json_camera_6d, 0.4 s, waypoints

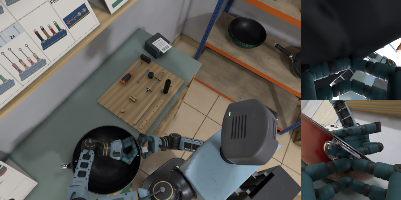R -72 224 1036, -90 4 -43, 2 -99 -13, 0, tips 19 -7 109, 19 8 109, -19 5 109, -19 -7 116. L -56 233 1001, 94 10 31, 18 -95 -25, 0, tips 19 6 109, 19 -7 110, -19 -5 108, -19 5 108. Base. Camera 1090, 9 -46 -88
{"right": {"position": [-0.072, 0.224, 1.036], "rotation": [0.431, 0.127, -0.894, 0.023, -0.991, -0.130], "gripper": 0.000, "thumb": [0.019, -0.007, 0.109], "index": [0.019, 0.008, 0.109], "middle": [-0.019, 0.005, 0.109], "ring": [-0.019, -0.007, 0.116]}, "left": {"position": [-0.056, 0.233, 1.001], "rotation": [-0.272, -0.294, 0.916, 0.185, -0.951, -0.250], "gripper": 0.000, "thumb": [0.019, 0.006, 0.109], "index": [0.019, -0.007, 0.110], "middle": [-0.019, -0.005, 0.108], "ring": [-0.019, 0.005, 0.108]}, "base": [0.000, 0.000, 0.000]}

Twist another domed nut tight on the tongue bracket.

{"right": {"position": [-0.072, 0.224, 1.037], "rotation": [0.428, 0.119, -0.896, 0.024, -0.992, -0.120], "gripper": 0.000, "thumb": [0.019, -0.004, 0.106], "index": [0.019, 0.003, 0.105], "middle": [-0.019, 0.004, 0.109], "ring": [-0.019, -0.005, 0.115]}, "left": {"position": [-0.061, 0.245, 1.009], "rotation": [0.011, -0.855, 0.519, 0.479, -0.451, -0.753], "gripper": 0.000, "thumb": [0.019, -0.005, 0.100], "index": [0.019, 0.009, 0.096], "middle": [-0.019, 0.008, 0.097], "ring": [-0.019, -0.008, 0.097]}, "base": [0.000, 0.001, 0.000]}
